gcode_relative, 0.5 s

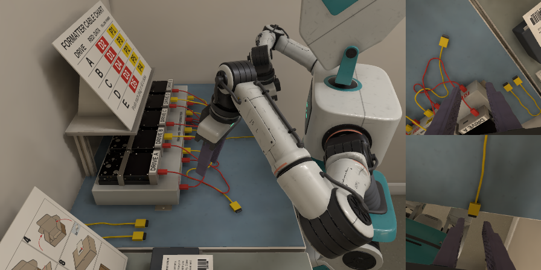R 251 -115 83, -25 -7 -97, 29 -96 0, 32. L 377 321 211, 25 -7 -97, 26 97 0, 44. Base. Camera 217 867 722, 24 -77 -60, -96 -29 -1

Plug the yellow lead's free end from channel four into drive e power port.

T1 G91 G1 X-1.3 Y-0.2 Z-53.6 A-0.1 B0.0 C-3.7 S31.8
